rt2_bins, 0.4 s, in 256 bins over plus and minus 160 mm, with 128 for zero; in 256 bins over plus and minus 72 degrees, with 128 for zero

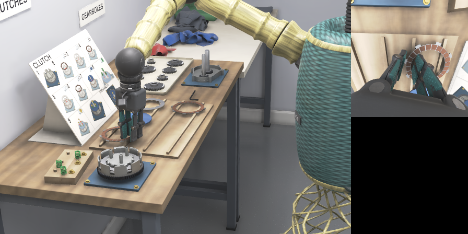R 721 -26 43, 4 -3 -100, 79 -62 5, 25. Base. Camera 714 1639 793, -7 -92 -39, -100 9 -3

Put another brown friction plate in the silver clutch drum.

0 128 129 161 128 128 128 255 128 128 128
